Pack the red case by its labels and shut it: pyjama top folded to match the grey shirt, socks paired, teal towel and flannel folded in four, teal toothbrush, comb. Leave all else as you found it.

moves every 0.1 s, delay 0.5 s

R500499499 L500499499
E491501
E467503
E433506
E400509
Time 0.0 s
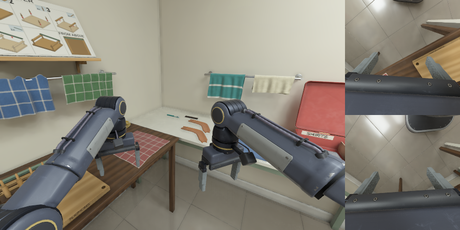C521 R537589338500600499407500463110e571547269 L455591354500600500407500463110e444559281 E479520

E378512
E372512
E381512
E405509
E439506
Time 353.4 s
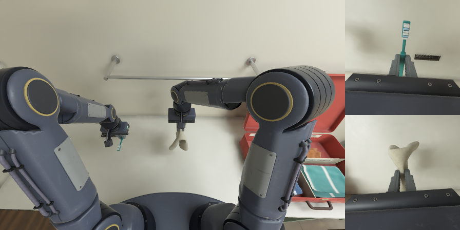C550 R510642347501600500400501499011e547540293 L437658346500598517400500500011e440538288 E500550

hold
L500500499
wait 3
B500498500
B499494500
B497487500
B496479500
B495471500
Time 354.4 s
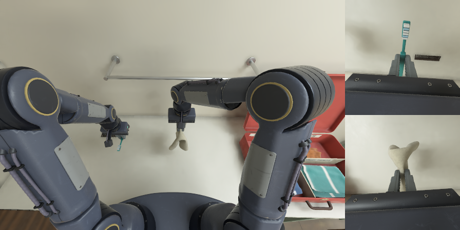C550 R510643347501600500400501499011e547540293 L437659346500598517400500500011e440538289 E500550

B494465500
B492459500
B491454500
B490448499
B490444499
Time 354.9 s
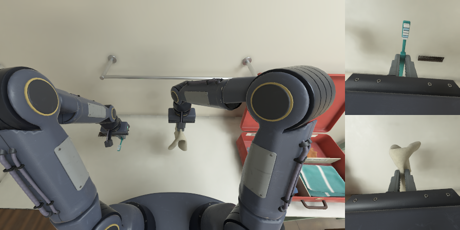C550 R511642347501600500400501499011e546540294 L437659346500598517400500500011e439538289 E500550

B489439500
B488436500
B487433500
B487430500
B487430499
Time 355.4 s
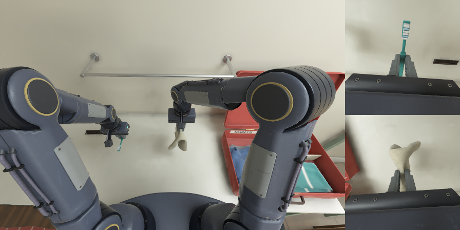C550 R511643347501600500400501499011e545540294 L437659346500598517400500500011e437538289 E500550

B487429499
B486429500
B486429500
B487432500
B488433500
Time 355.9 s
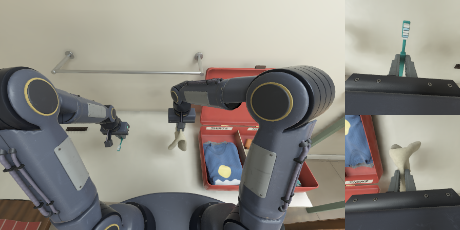C550 R510642347501600500400501499011e543540294 L437659346500598517400500500011e436538289 E500550

B488436500
B489442499
B490445499
B491449500
B492456500
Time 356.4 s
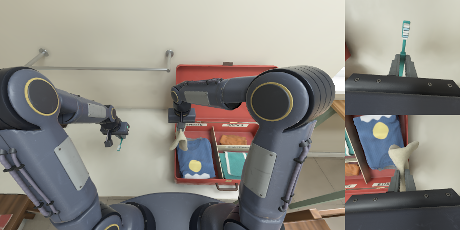C550 R511643347501600500400501499011e544540294 L437659346500598517400500500011e437538289 E500550

B493462500
B494468500
B495475500
B496483500
B498490500
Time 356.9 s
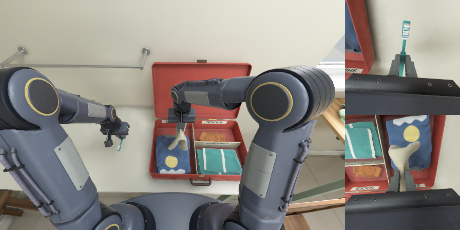C550 R510643347500600500400500499011e544540294 L436659346500598517400500500011e437538289 E500550

hold
hold
hold
hold
L501499499
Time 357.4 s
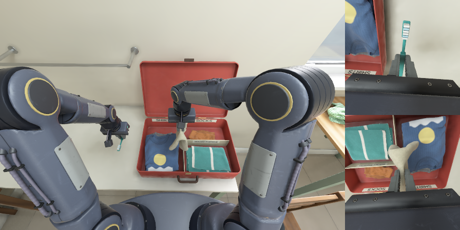C550 R510643347500600500400500499011e546540294 L436659346500598517400500500011e439538289 E500550

hold
hold
hold
hold
hold
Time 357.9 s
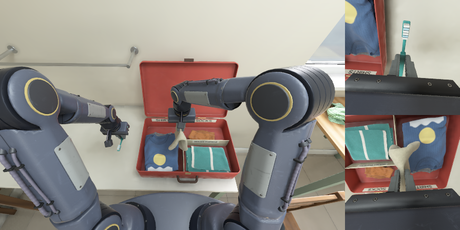C550 R510643347501600500400501499011e547540293 L437659346500598517400500500011e440538289 E500550

hold
hold
hold
hold
hold
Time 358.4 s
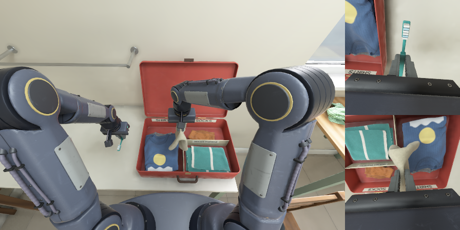C550 R510643347501600500400501499011e547540293 L437659346500598517400500500011e440538289 E500550

hold
hold
hold
hold
hold
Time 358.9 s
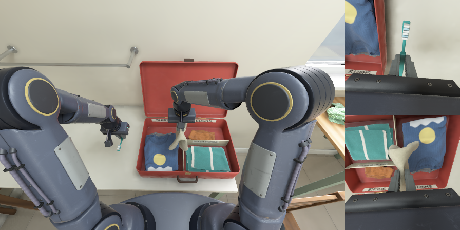C550 R510643347501600500400501499011e547540293 L437659346500598517400500500011e440538289 E500550

hold
hold
hold
hold
hold
